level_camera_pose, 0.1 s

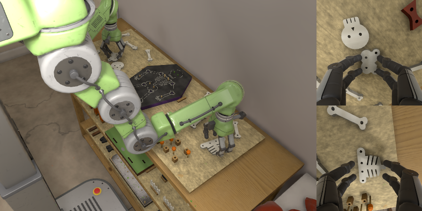R 232 851 629, 0 100 0, 39 0 -92, 66, tips 18 -41 147, 18 41 147, -18 41 147, -18 -41 147. L -209 856 1181, 0 100 0, -99 0 16, 34, tips 18 25 147, 18 -25 147, -18 -25 146, -18 25 146. Base. Camera 893, 1 72 69, 100 -2 0
R558713407500600500539500408066t500500500i500500500m500500500r500500500 L448714545500600500401500516034t500500500i500500500m500500500r500500500 B500500500

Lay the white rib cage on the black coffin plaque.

R558714407500600500539499408066r500499500
